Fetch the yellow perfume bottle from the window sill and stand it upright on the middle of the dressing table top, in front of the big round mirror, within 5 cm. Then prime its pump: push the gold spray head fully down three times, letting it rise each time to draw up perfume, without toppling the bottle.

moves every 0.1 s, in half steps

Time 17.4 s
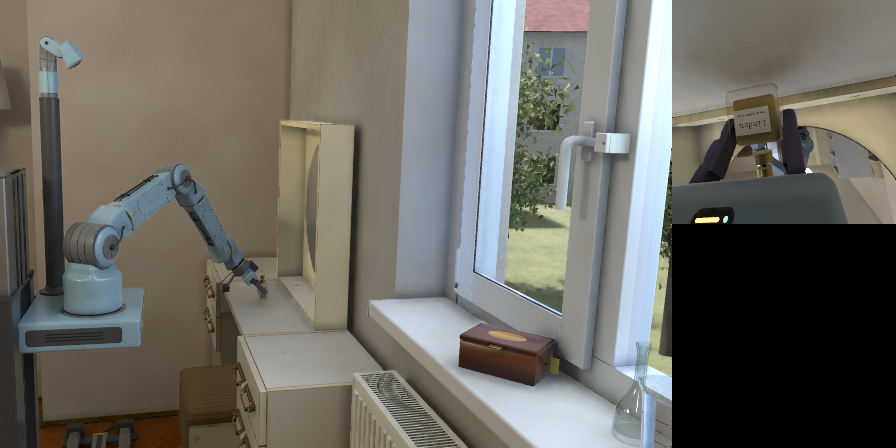C510 R443663828568571518474500597049e376564776

R500506500
R500510500
R500510500
R500512500
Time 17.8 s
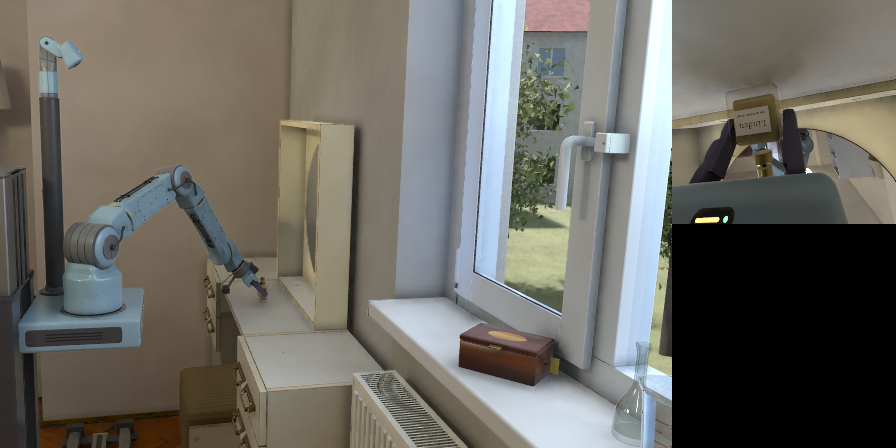C510 R443665828568571518474500597049e376566777

R500512500
R497510499
R497508499
R500500500
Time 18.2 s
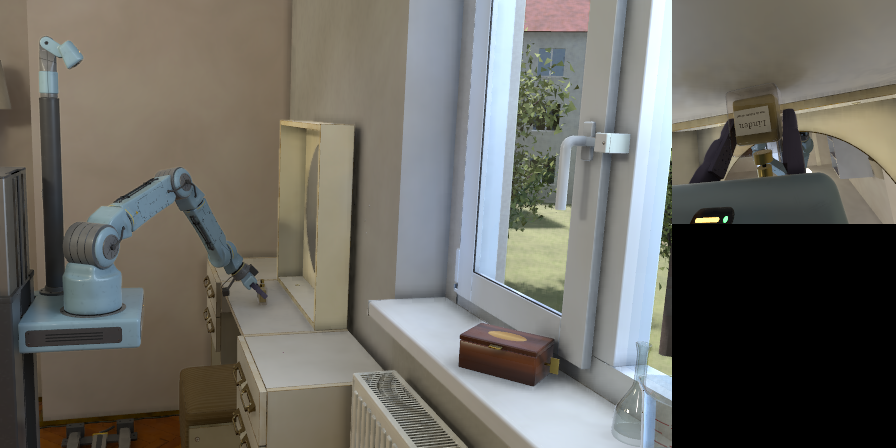C510 R443667828569570519474500597049e376567778

hold
hold
hold
hold
hold
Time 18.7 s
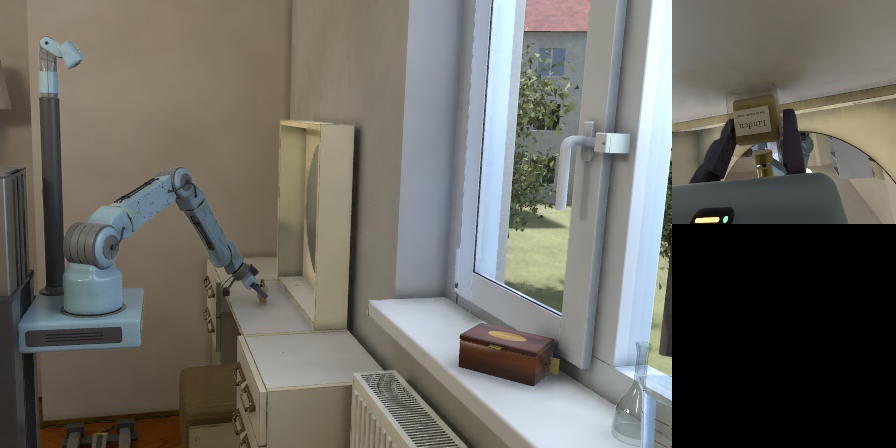C510 R443667828568571518474500597049e376567777

R500500500500500500512
R499500498
hold
hold
hold
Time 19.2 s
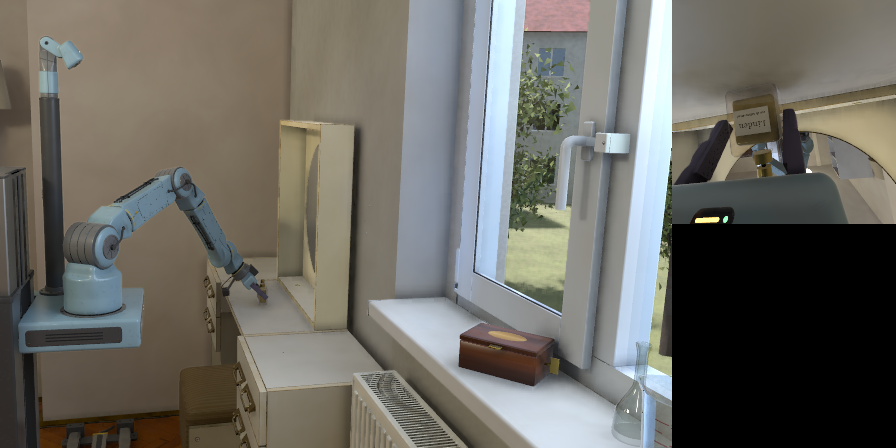C510 R443667828568571518474500597061e376567778

R499494503498500510500
R496484506493500523500
R495472504492500530500
R494464501491500533500
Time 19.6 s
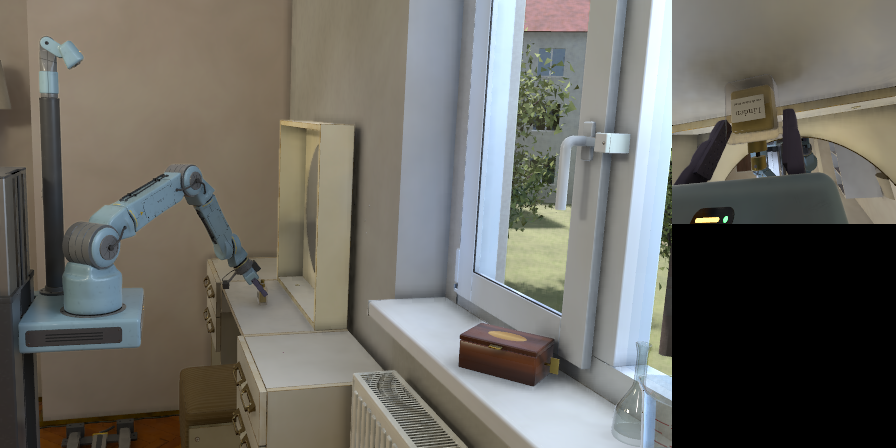C510 R442663828558580515474500597061e387562771

R494458501492500535500
R496458500492500535500
R496458495491498533500
R496458491491498533460
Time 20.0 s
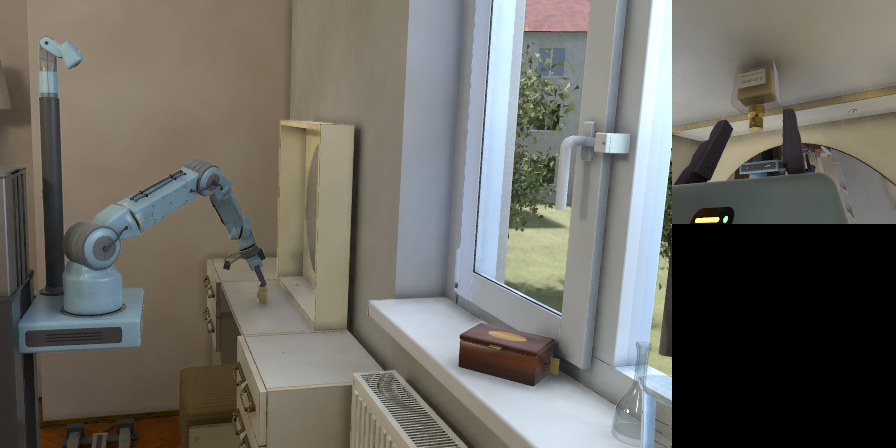C510 R441654828536593509474500597061e403559760

R499466485492500535460e561514456
R506482475492500535460e564528457
R511498471489500534460e557540462
R506504475491500533466e553550471
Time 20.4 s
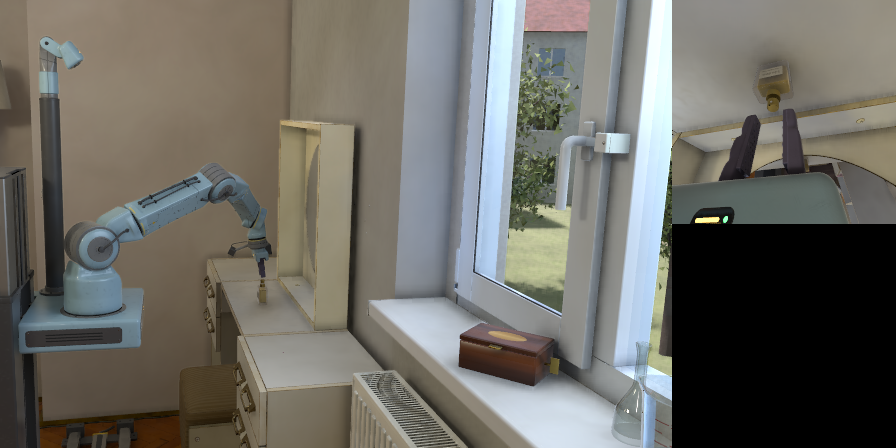C510 R442649823510599503474500597020e415564750

R504506485493500523500
hold
hold
hold
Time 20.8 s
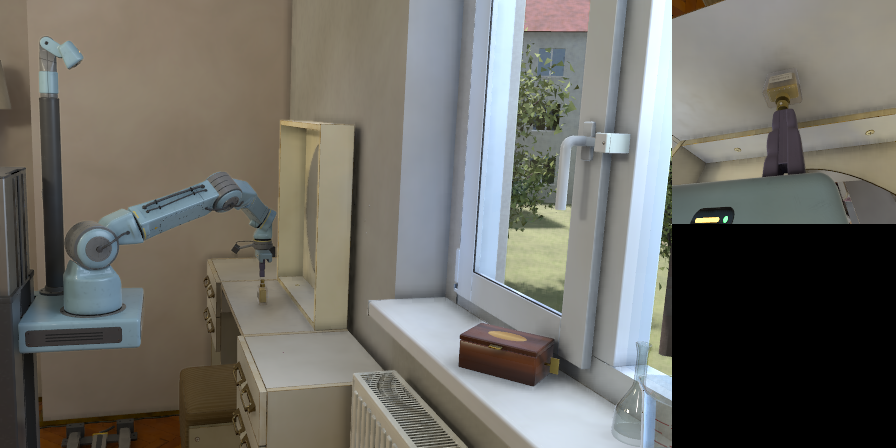C510 R442650821500600500474500596000e419569749

R502508499
R500516500e507514497
R499524498e513522494
R499524498e511520495
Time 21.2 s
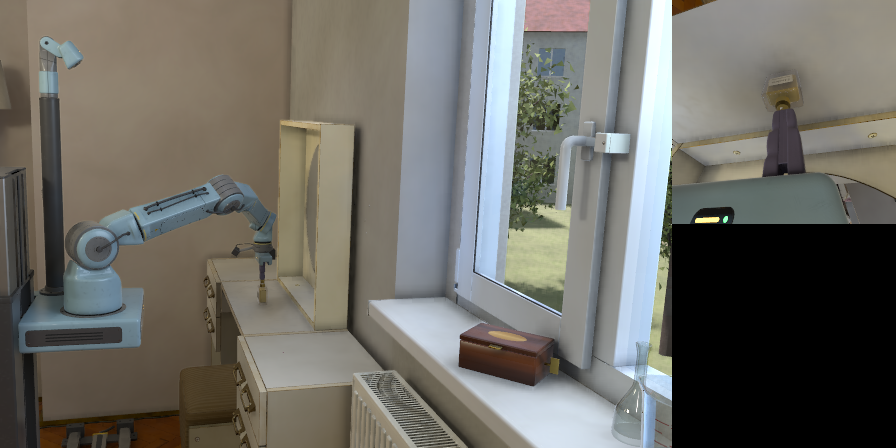C510 R442653821500600500474500597000e421571748

R500516500
hold
hold
R500504500
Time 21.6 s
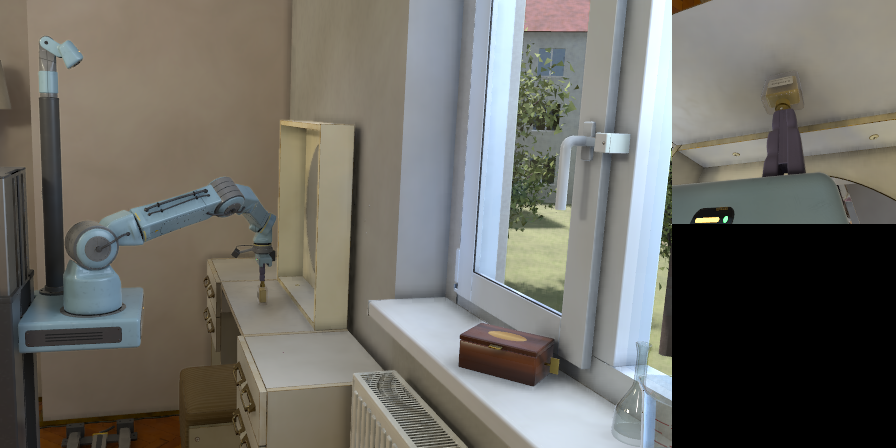C510 R442653821500600500474500597000e421572748

R500496500e506504493
R500490500e507504492
R500490500e504500494
R498490501e503498496
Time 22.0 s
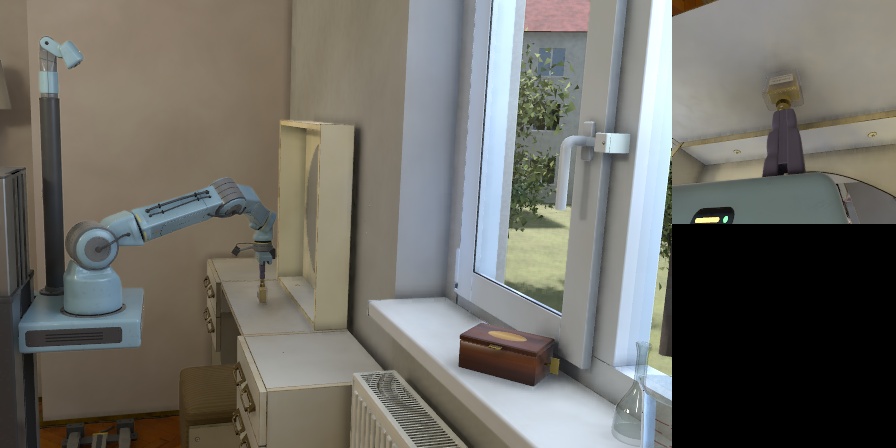C510 R442651821500600500474500597000e422572747

hold
R500508500
R500516500e506516495
R500518500e509520496
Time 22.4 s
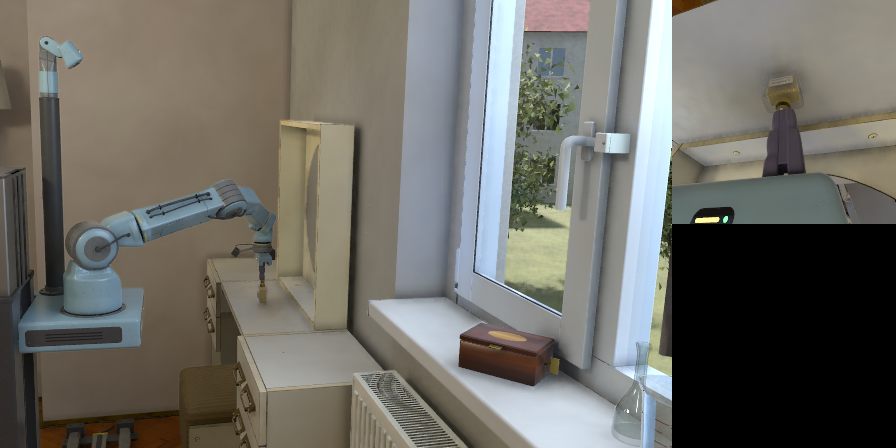C510 R442653821500600500474500597000e423574746

R500516500e507518497
R500516500
hold
hold
R502504499
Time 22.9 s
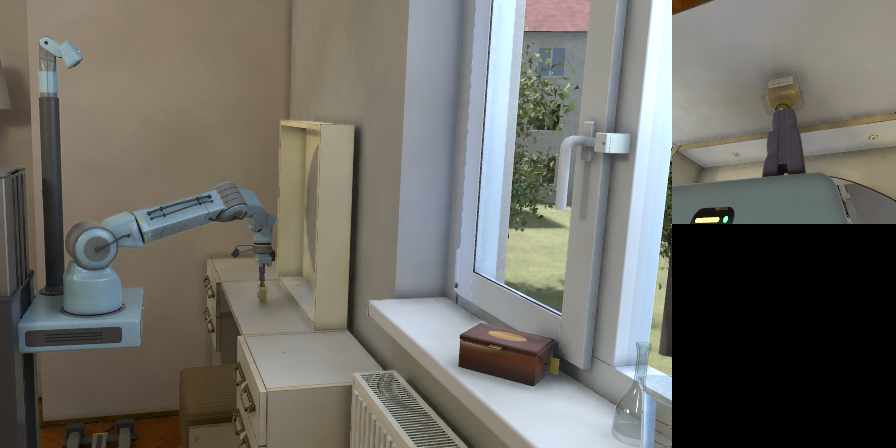C510 R442653821500600500474500597000e424576746

R502496499
R502490499
R500488500
hold
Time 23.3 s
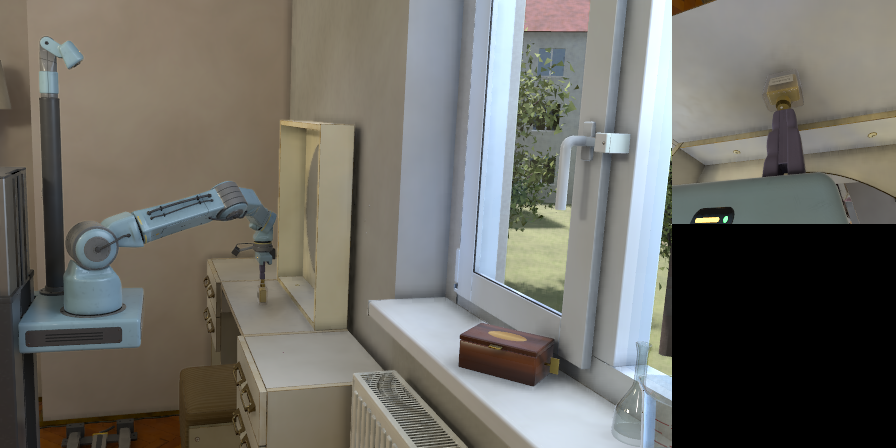C510 R442652821500600500474500597000e424574746

hold
R500508500
R500514500
R500518500
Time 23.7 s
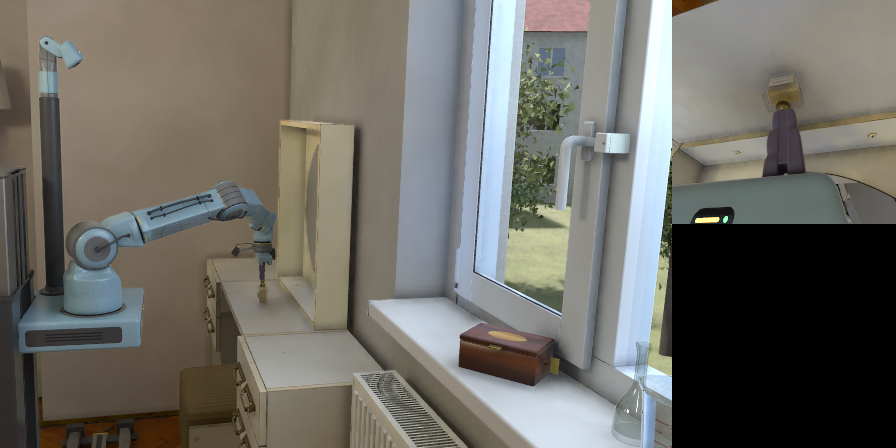C510 R442652821500600500474500597000e424575746

R499518498
hold
hold
hold
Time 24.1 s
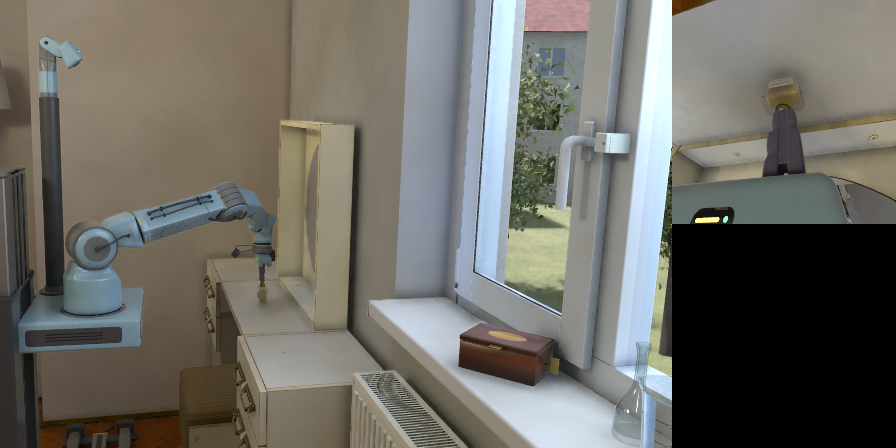C510 R442653821500600500474500597000e424576746

R502498499
R502480499500500500540
R498454496500500500540
R491432491501500502540
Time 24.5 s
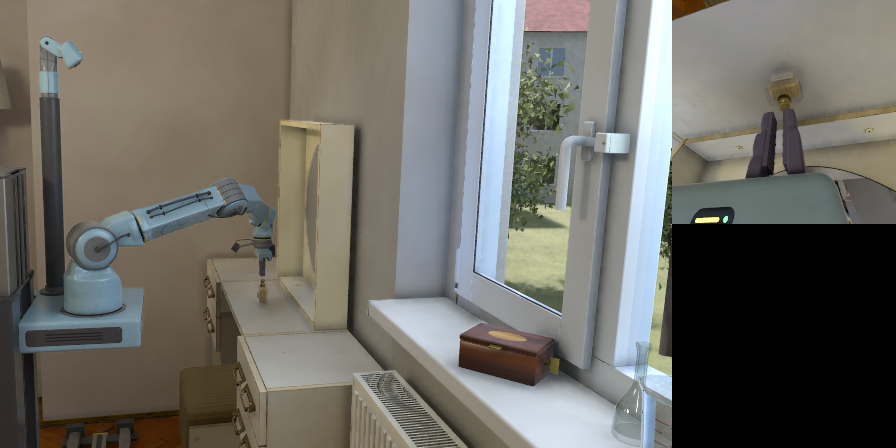C510 R442646820500600500474500597015e423572745

R474428473500500500540
R458436458500500500540
R457450456500500500536
R465466463
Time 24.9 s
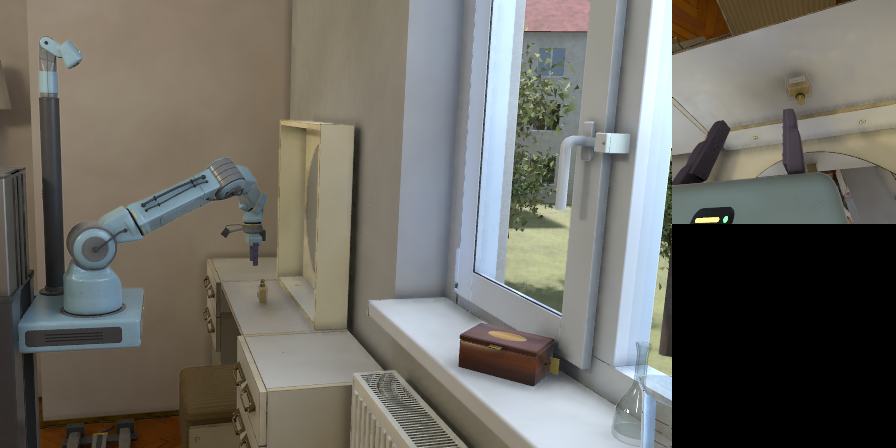C510 R433634812500600500474500597071e423557736

R480486481
R494496492
hold
hold
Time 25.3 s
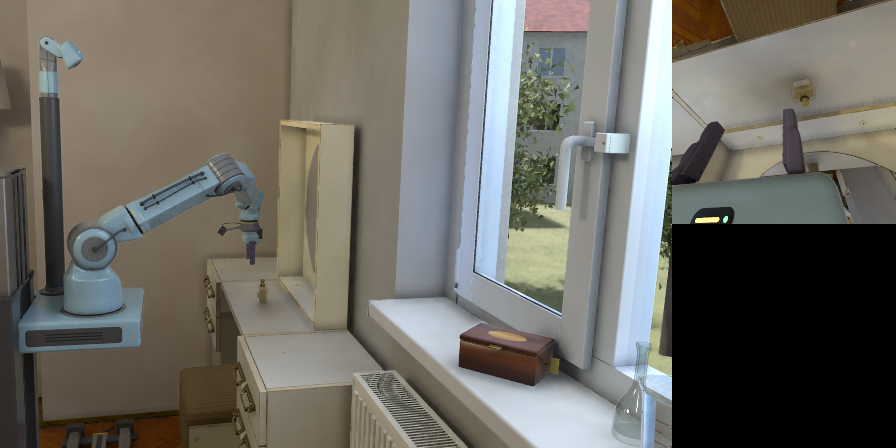C510 R432632810500600500474500597072e423554733

hold
hold
hold
hold
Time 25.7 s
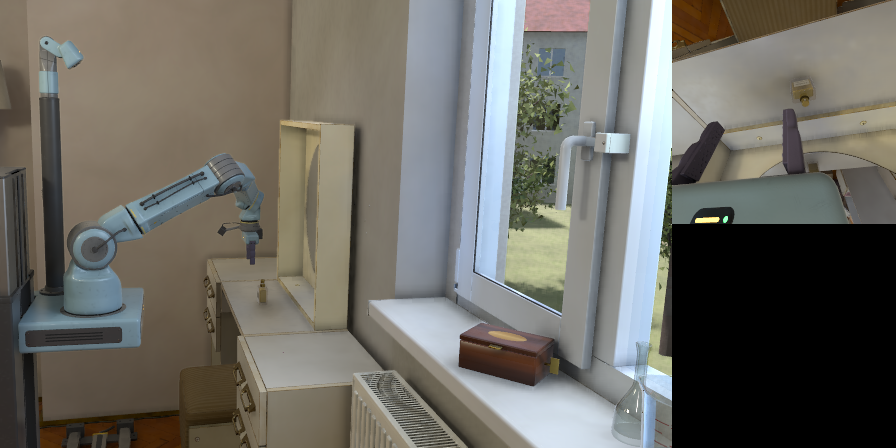C510 R432632810500600500474500597072e423554734

hold
hold
hold
hold
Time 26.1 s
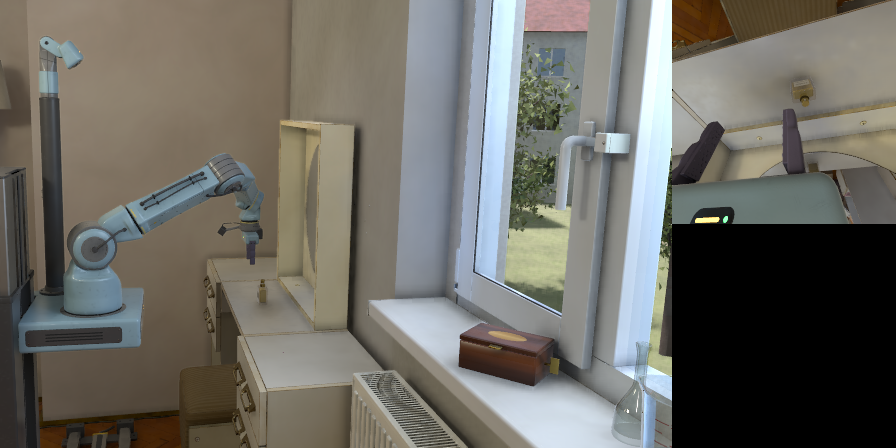C510 R432632810500600500474500597072e423554734

done
